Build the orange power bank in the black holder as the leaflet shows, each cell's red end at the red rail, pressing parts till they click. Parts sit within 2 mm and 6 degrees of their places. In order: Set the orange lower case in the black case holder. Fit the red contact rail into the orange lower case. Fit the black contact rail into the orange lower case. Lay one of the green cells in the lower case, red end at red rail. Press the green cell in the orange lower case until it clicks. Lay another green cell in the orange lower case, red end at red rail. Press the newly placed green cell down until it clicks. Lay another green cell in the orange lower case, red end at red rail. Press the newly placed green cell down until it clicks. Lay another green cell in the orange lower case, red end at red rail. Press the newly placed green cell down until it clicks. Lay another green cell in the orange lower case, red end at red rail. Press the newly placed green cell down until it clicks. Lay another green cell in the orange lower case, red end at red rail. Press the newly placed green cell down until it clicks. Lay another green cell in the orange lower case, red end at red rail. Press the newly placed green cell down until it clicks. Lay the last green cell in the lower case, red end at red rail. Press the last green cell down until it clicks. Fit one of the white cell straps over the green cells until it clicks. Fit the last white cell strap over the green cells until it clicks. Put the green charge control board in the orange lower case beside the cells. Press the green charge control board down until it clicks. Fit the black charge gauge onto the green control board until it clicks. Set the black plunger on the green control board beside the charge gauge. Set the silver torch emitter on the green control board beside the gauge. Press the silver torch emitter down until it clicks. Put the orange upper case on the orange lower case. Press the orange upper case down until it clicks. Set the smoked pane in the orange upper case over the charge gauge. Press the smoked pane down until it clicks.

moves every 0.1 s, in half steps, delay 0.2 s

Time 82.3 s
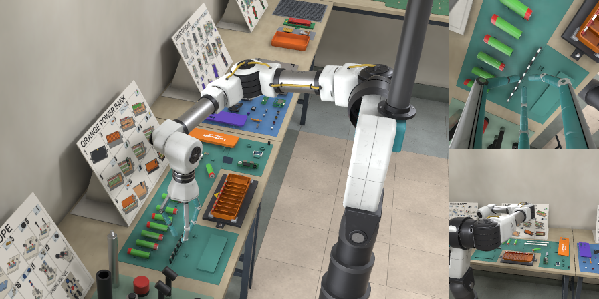C533 R486798591500600500597500474023t500482700i516509700m484509699e530708666

R500514497t500503500i498499500m502499500
Rt500505500i496497500m504498500
Rt500505500i496498500m504498500
Rt500505500i496498500m504498500
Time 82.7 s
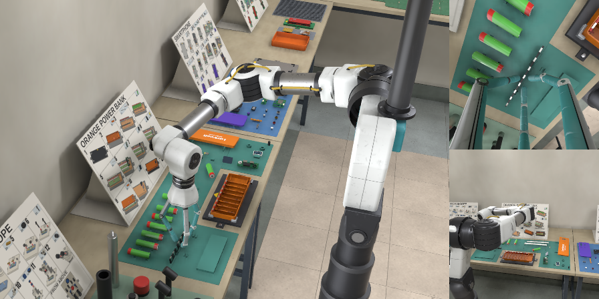C533 R486801591500600500597500474018t500485700i514508700m486508699e531710665

Rt500505500i496498500m504498500
Rt500505500i496497500m504498500
Rt500505500i496497500m504498500
Rt500501500i495497500m504497500
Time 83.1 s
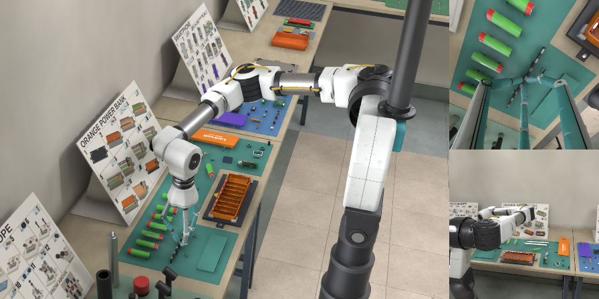C533 R486801591500600500597500474007t500491700i509505700m491506699e531710665

Rt500500499i495497499m500499500
Rt500504499i498498499m501499500
Rt500512496i491494496m509494496
Rt500519493i481488490m520488490
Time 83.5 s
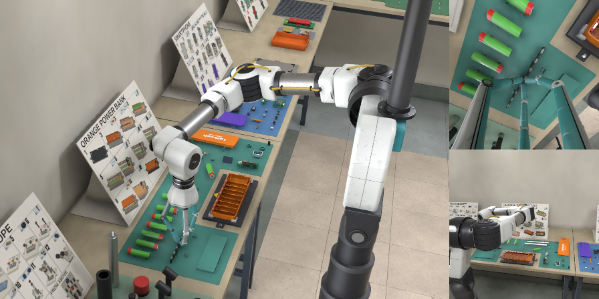C533 R486801591500600500597500474003t500491700i506504700m493505700e531710666

Rt500522490i474483485m525484486
Ri475484486m523485487
Ri476484487m522485488
hold
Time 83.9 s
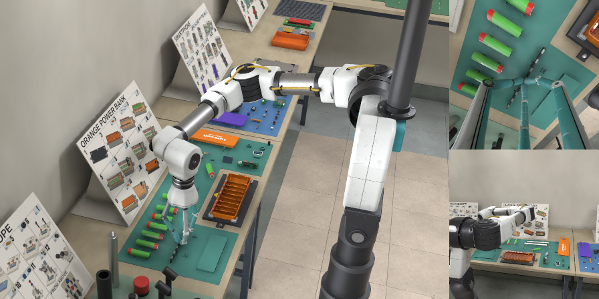C533 R486801591500600500597500474000t500493699i504504699m496504698e531710666

hold
R504474499
R512452506
R534440532
R561450561
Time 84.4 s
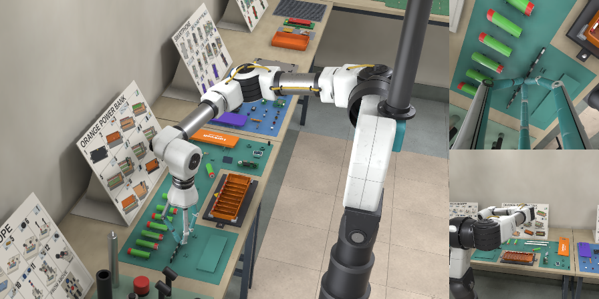C533 R486799591500600500597500474000t500493699i504504699m496504698e531708667

R584470587e563472603
R596484600
R601494604
R602498606i478484487
